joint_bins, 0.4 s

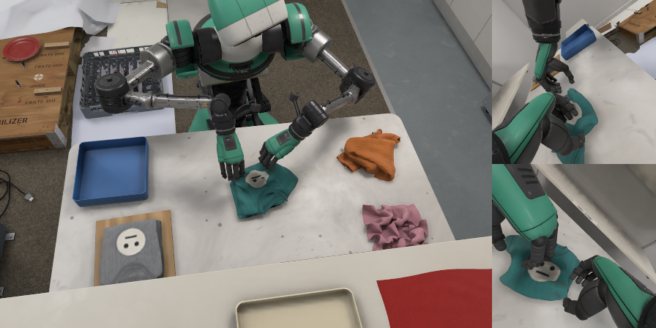R joints 127 53 -92 123 66 -80 71, 562 -119 79, 1 0 -100, 100 3 1, 37, tips 15 21 124, 21 73 125, 4 73 125, -12 73 122, -27 75 110. L joints 99 34 -59 98 95 -79 -23, 554 10 79, 0 0 -100, -11 99 0, 36, tips 15 -21 124, 21 -72 125, 4 -73 126, -12 -73 122, -28 -75 109. Torso joints 60. Base. Camera 1168 -263 1093, -51 15 -85, 25 97 2

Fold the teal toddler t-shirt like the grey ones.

134 141 133 129 142 133 104 97 128 128 128 128 128 128 128 128 128 128 128 128 128 128 128 131 146 133 144 122 130 158 96 128 128 128 128 128 128 128 128 128 128 128 128 128 128 128 127 128 128 128
